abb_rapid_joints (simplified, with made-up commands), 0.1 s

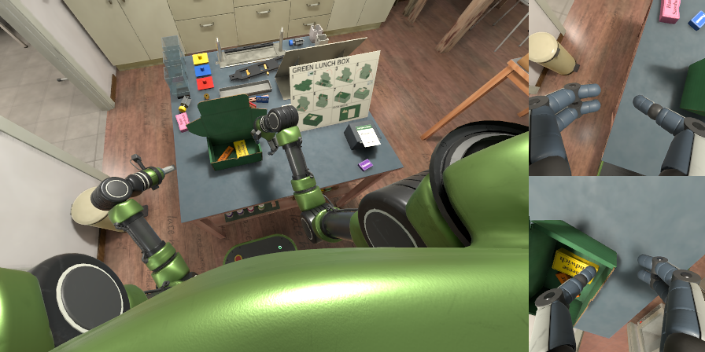R joints -7 6 113 19 -83 154, 529 -131 118, 0 1 -100, -80 -59 -1, 58, tips 0 -38 146, 12 37 147, -12 37 147. L joints 22 -10 127 44 -90 79, 494 299 143, 55 15 -83, 24 -97 -1, 40, tips 0 29 130, 12 -28 131, -12 -28 131. Torso joints 578. Base. Camera 90 -15 821, 39 -10 -91, -26 -97 0
T_ROB_R: MoveAbsJ [-6.6,5.5,113.0,19.2,-82.5,154.0], v10, fine, tool0;
T_ROB_R: g_MoveTo 57.9;
T_ROB_R: Set_thumb [0.0,-38.3,145.5];
T_ROB_R: Set_index [11.5,36.8,146.5];
T_ROB_R: Set_middle [-11.5,36.7,146.6];
T_ROB_L: MoveAbsJ [22.5,-9.5,127.1,43.8,-90.0,79.5], v10, fine, tool0;
T_ROB_L: g_MoveTo 40.1;
T_ROB_L: Set_thumb [0.0,29.1,129.9];
T_ROB_L: Set_index [11.5,-28.1,130.8];
T_ROB_L: Set_middle [-11.5,-28.1,130.8];
Set_torso [578.4];
Set_base [0.0,0.0,0.0];

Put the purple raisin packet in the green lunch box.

T_ROB_R: MoveAbsJ [5.0,0.7,118.5,23.1,-85.8,147.8], v500, fine, tool0;
T_ROB_R: g_MoveTo 58.2;
T_ROB_R: Set_thumb [0.0,-38.0,145.5];
T_ROB_L: MoveAbsJ [22.4,-9.5,127.1,43.7,-90.0,79.5], v10, fine, tool0;
T_ROB_L: g_MoveTo 39.8;
T_ROB_L: Set_thumb [0.0,29.6,129.1];
T_ROB_L: Set_index [11.5,-28.1,130.9];
T_ROB_L: Set_middle [-11.5,-27.9,130.8];
